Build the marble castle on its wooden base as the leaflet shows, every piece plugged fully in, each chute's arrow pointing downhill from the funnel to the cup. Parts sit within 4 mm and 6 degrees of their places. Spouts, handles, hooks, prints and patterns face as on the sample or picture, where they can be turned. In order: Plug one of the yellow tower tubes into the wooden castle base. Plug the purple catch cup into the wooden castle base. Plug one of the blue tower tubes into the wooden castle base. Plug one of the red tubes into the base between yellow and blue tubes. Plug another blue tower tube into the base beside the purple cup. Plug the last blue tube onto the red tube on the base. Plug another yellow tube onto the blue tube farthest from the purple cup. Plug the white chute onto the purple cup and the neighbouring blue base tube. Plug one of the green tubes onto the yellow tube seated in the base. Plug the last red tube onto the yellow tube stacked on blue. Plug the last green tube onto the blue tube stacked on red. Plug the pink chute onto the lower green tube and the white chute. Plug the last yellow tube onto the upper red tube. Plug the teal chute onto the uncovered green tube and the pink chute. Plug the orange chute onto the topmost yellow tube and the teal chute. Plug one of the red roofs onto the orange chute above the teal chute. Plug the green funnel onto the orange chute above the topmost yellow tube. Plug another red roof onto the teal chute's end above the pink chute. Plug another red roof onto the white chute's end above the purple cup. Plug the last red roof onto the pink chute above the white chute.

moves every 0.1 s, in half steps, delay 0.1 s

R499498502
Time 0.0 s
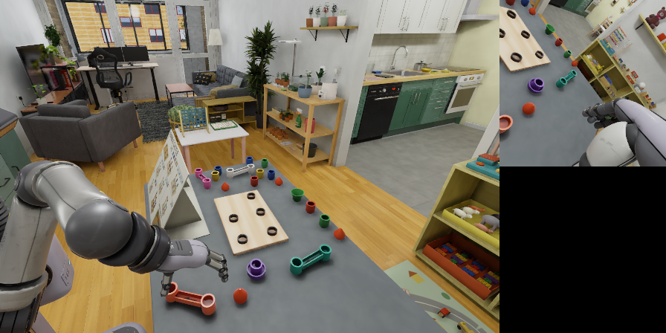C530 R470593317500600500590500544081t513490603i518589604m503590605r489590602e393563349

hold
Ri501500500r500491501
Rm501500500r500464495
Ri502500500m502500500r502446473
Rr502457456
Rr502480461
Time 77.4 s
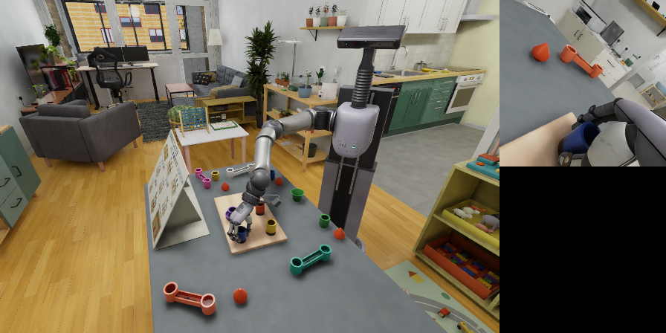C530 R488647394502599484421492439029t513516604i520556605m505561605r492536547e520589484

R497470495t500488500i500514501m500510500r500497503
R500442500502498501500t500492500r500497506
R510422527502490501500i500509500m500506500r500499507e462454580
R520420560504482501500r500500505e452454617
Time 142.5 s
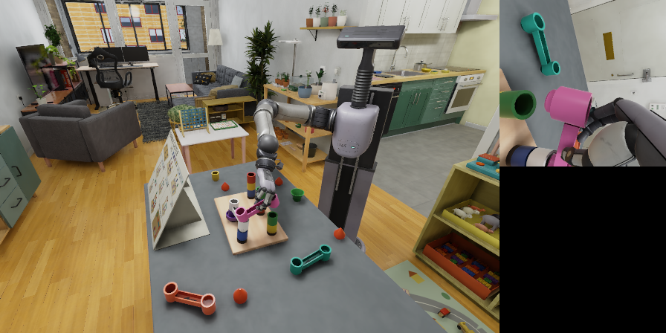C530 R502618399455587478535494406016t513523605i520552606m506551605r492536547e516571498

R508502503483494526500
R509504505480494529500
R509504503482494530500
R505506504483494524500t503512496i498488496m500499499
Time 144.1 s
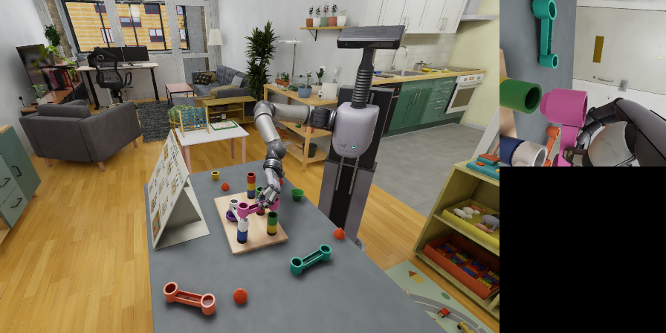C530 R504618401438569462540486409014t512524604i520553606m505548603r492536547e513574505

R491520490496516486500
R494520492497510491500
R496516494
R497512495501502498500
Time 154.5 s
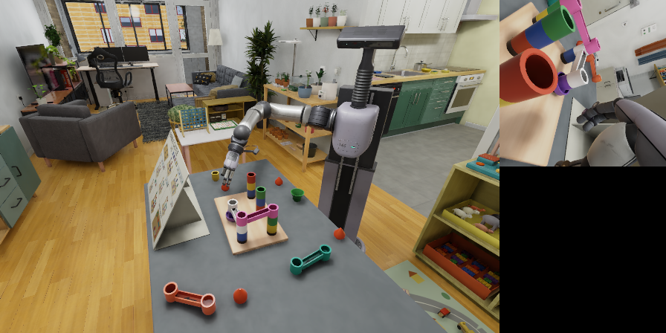C530 R471629457471596497484492402052t513507604i520572605m505571605r492533555e514583544

R431528624501530471500
R431530624499530470500
R433532625497530472500
R438536614496528473500
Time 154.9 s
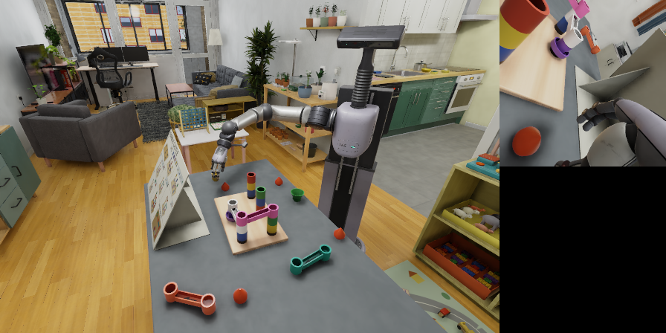C530 R460634477487599501467497406052t513507604i520572605m505571605r492533555e518589552

R449538597497524478500
R463534566499518485500
R480522535
hold
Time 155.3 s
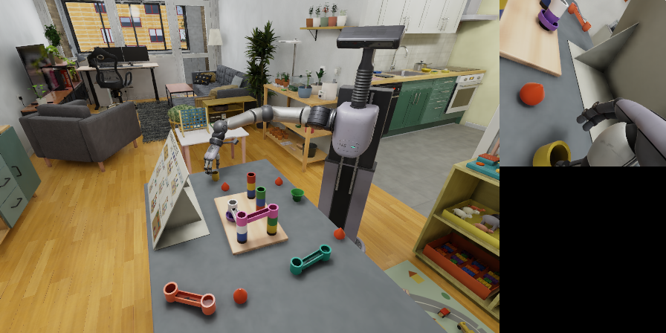C530 R452640493499600500455499411052t513507604i520572605m505571605r492533555e520591556

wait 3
R501502496
hold
R504502495
hold
hold
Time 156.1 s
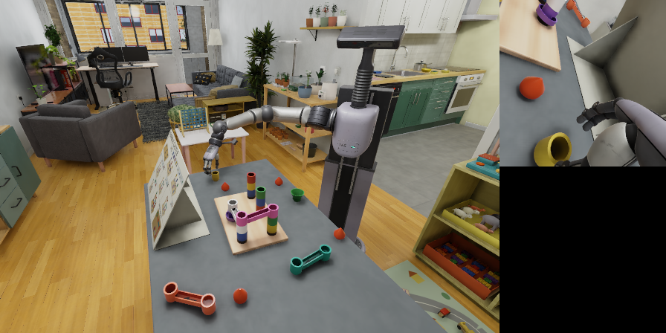C530 R451640494500600500454500411052t513507604i520572605m505571605r492533555e520592556

hold
R509500503501500498500
R514500509
R514500509
hold
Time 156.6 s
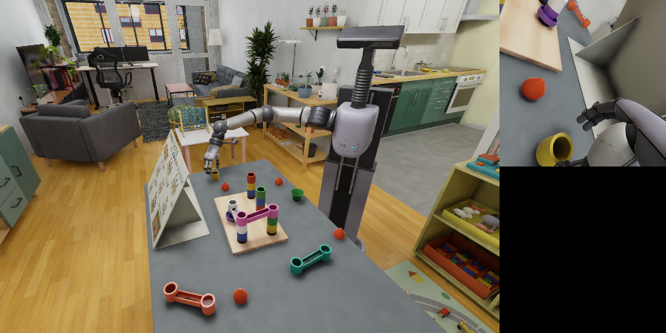C530 R452640494500600500454500411052t513507604i520572605m505571605r492533555e520592557

hold
hold
R501514496t500505500i500496500m500496500
R501528496t500506500i500495500m500495500
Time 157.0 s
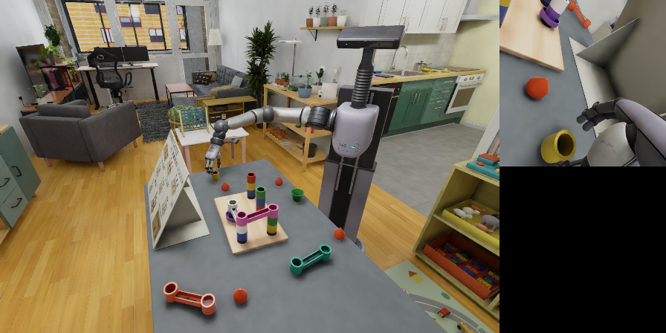C530 R453640495500600500454500411052t513507604i520572605m505571605r492533555e521593558

R501540496t500506500i500495500m500495500
R503544497t500505500i500495500m500495500
R501540496500500500500t500504500i500495500m500495500
R503532497t500504500i500495500m500495500
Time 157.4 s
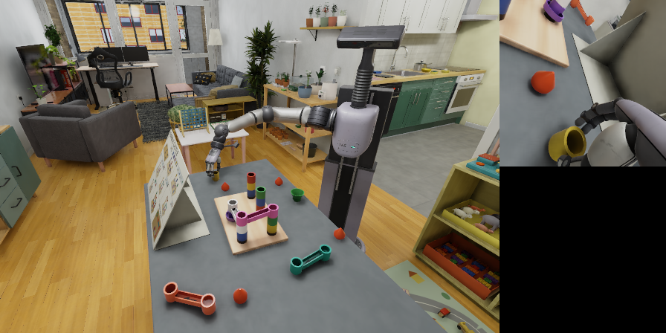C530 R453647495501600500454500411037t513515604i520564605m505564605r492533555e521593558

Rt500503500i500495500m500495500
Rt500504500i500495500m500495500
R501504496i500495500m500495500
Rt500499500i500498500m500501500
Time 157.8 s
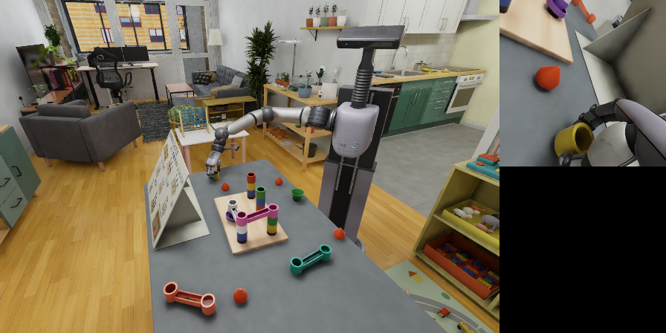C530 R453649495500600500454500411030t513516605i520559605m505559605r492533555e521593557

Rt500509498i499496499m500496498r500500499
Rt501519495i499492498m500492497r500500498
R506488494t502527492i499489497m500488496r500500497
R513464485t503525493
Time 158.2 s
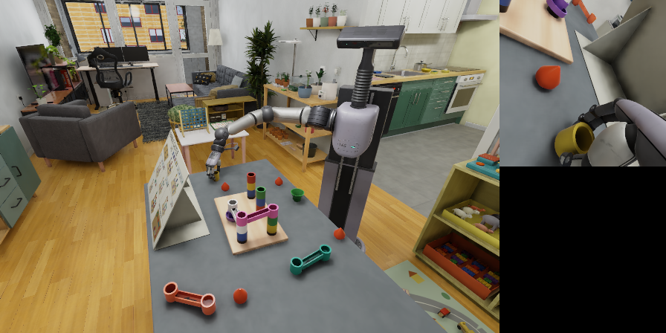C530 R453649495501600500454500411028t512518604i520558605m505558605r492534554e520593557

R532440468i498487496m500488496r500500498
R554426446t503524492r500500498
R572422429r500500498
R581422417
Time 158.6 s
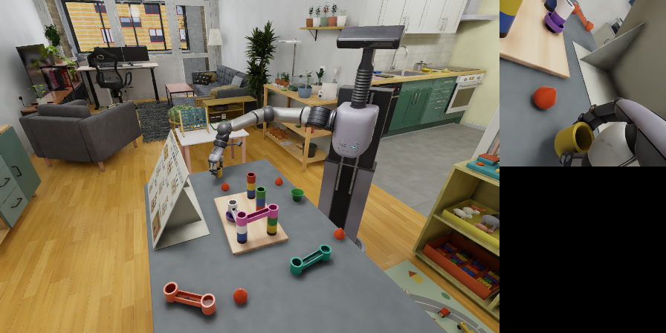C530 R459640490500600500454500411027t512519604i520558605m505558605r492534551e521593559

R584426414r500500498
R587428411
R589430412
R589430412r500501498
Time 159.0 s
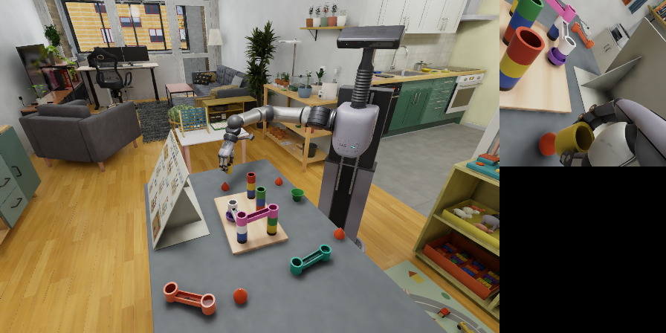C530 R473627477500600500454500411027t512519604i520558605m505558605r492534549e521592558

R589432412500500500500
R589434410
R584444414
R574460426t504524492r500501499
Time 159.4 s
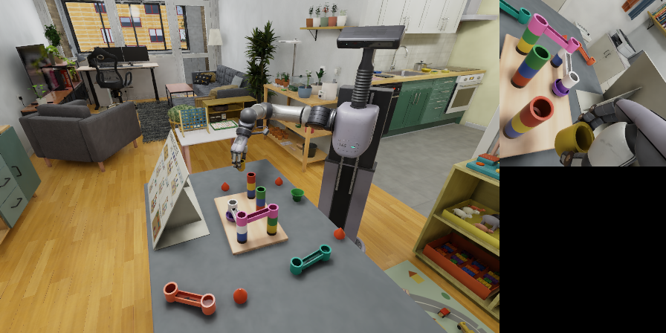C530 R488616464500600500454500411027t512519604i520558605m505558605r492535548e517587552

R553478444
R530492466
R512498483500500500500
hold
